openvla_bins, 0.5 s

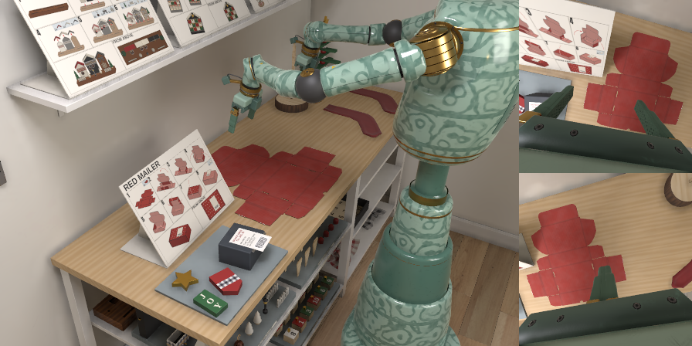R 163 -370 2077, -22 75 63, 51 -46 73, 0. L -61 -173 1766, -23 74 63, 52 -46 72, 110. Base. Camera 1143, 1 -84 -54

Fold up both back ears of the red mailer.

127 159 148 128 128 128 0 128 159 148 128 128 128 255 128 128 128
